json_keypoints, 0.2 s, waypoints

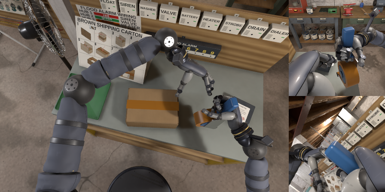R 529 -96 386, -3 100 7, 99 2 14, 13, tips 15 8 124, 19 33 77, 6 40 65, -9 34 62, -16 23 84. L 545 -42 378, -52 -23 -82, -40 91 0, 96, tips 15 13 123, 21 -104 125, 4 -106 125, -13 -107 121, -28 -105 102. Base. Camera 242 35 992, 35 13 -93, 34 -94 -1
{"right": {"points": [532.4, -215.9, 377.3, 512.8, -96.5, 383.3, 545.9, -96.0, 387.9], "thumb": [15.0, 8.1, 124.4], "index": [18.6, 33.5, 77.3], "middle": [5.9, 39.6, 65.2], "ring": [-9.1, 33.8, 62.1], "little": [-15.7, 22.8, 83.5]}, "left": {"points": [608.2, -14.0, 476.4, 522.0, 11.4, 378.0, 568.9, -94.7, 377.9], "thumb": [15.2, 12.5, 122.9], "index": [20.7, -104.0, 124.8], "middle": [4.0, -106.5, 125.4], "ring": [-12.6, -107.2, 121.3], "little": [-27.9, -104.6, 101.9]}, "base": [0.0, 0.0, 0.000]}

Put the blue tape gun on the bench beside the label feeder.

{"right": {"points": [531.4, -217.9, 286.6, 511.7, -98.5, 291.9, 545.0, -97.9, 296.4], "thumb": [15.0, 8.4, 124.4], "middle": [6.7, 41.9, 60.2], "ring": [-8.5, 36.1, 56.4], "little": [-13.6, 23.1, 83.1]}, "left": {"points": [606.5, -13.5, 477.6, 525.0, 3.0, 378.5, 564.2, -85.5, 378.8], "thumb": [15.2, -2.7, 124.2], "index": [20.7, -92.0, 125.8], "middle": [4.0, -92.1, 125.5], "ring": [-12.6, -91.1, 121.4], "little": [-28.0, -94.0, 107.4]}, "base": [0.0, 0.0, -0.001]}
